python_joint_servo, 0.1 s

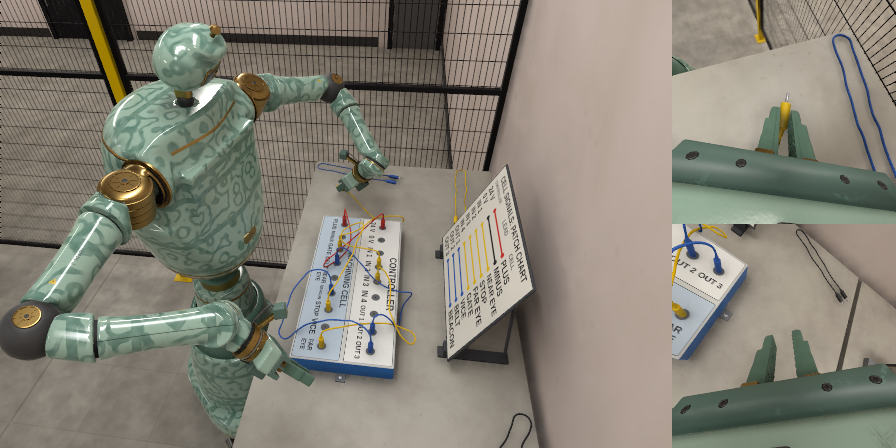R joints 81 83 -95 123 -144 45 -12, 479 -346 187, 68 18 -71, 66 -55 50, 22. L joints 64 67 -96 101 -139 123 -24, 247 424 41, -63 22 -75, 32 95 0, 12. Torso joints 408. Base. Camera 743 -767 1024, -30 68 -67, 92 38 -2
right.servo_j([1.411, 1.449, -1.660, 2.151, -2.519, 0.778, -0.201])
right.gripper.move(0.022)
left.servo_j([1.109, 1.167, -1.669, 1.769, -2.425, 2.147, -0.412])
left.gripper.move(0.012)
torso.move(0.408)
base.move(0.000, 0.000, 0.000)

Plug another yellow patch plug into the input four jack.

right.servo_j([1.411, 1.448, -1.660, 2.150, -2.519, 0.778, -0.201])
left.servo_j([1.254, 1.242, -1.694, 1.886, -2.453, 2.320, -0.489])
left.gripper.move(0.000)
